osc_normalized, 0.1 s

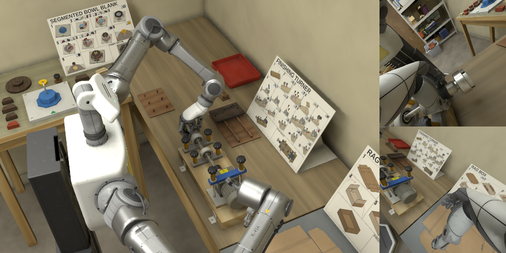R 477 -262 248, -22 12 -97, 89 43 -14, 89, tips 10 -2 134, 25 104 136, 6 104 135, -12 104 131. L 415 345 91, -1 0 -100, 99 14 -1, 34, tips 14 -24 134, 26 -75 135, 7 -75 136, -11 -47 60. Base. Camera 127 -1173 1492, 14 73 -66, 96 -26 -9

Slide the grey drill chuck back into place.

[-0.001, -0.003, 0.000, 0.000, 0.000, 0.000, -0.72, 0.000, 0.000, 0.000, 0.000, 0.000, 0.000, 0.000, 0.000, 0.000, 0.000, 0.000, 0.000, 0.000, 0.000, 0.000, 0.002, -0.004, -0.007, 0.58, 0.000, 0.051, 0.010, 0.003, -0.025, 0.006, 0.000, -0.028, 0.009, 0.000, 0.000, 0.000, 0.000, 0.000, 0.000]
